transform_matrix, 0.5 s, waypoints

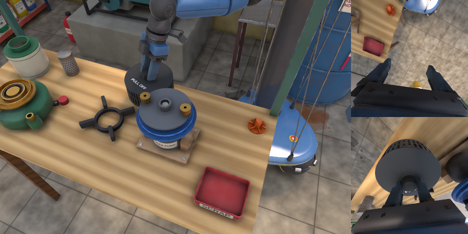R 357 -564 120, 22 -26 -94, 77 64 0, 37. L 638 -38 326, 0 0 -100, 0 100 0, 94. Base. Camera 973 -350 716, -59 -13 -80, -15 99 -4
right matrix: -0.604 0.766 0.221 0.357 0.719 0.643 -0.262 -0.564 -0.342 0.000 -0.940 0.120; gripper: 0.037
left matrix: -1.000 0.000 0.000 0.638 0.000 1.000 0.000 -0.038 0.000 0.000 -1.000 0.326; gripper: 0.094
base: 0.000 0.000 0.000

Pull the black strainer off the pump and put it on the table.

right matrix: -0.586 0.782 0.213 0.358 0.734 0.624 -0.268 -0.564 -0.342 -0.001 -0.940 0.086; gripper: 0.028
left matrix: -1.000 0.000 0.000 0.637 0.000 1.000 0.000 -0.038 0.000 0.000 -1.000 0.327
